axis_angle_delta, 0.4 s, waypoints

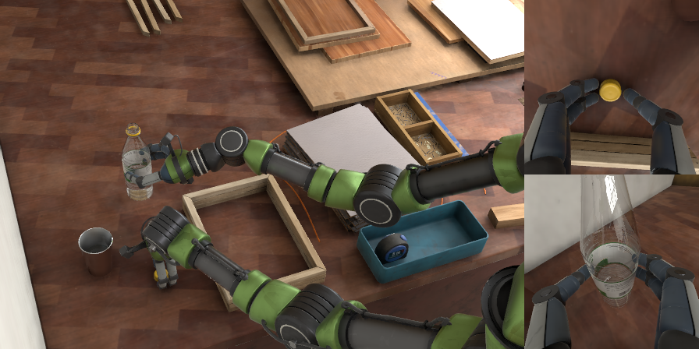R 895 -172 129, 92 0 -40, 0 -100 0, 54, tips 0 -34 145, 12 36 146, -12 38 146. L 750 -2 17, 0 0 -100, 73 -68 0, 34, tips 0 26 145, 12 -26 147, -12 -25 147. Camera 242 817 1344, 23 -65 -72, -92 -39 6

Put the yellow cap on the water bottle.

right position: -0.4 0.4 0.0; rotation: 0.04 0.15 0.99 0.5; gripper: 3.9; thumb: 0.0 3.0 -1.0; index: 0.0 -2.5 -0.6; middle: 0.0 -2.5 -0.5
left position: -0.1 0.0 3.0; rotation: -0.76 -0.12 0.64 0.3; gripper: 0.6; thumb: 0.0 -3.0 -1.3; index: 0.0 2.6 -0.9; middle: 0.0 2.5 -0.9
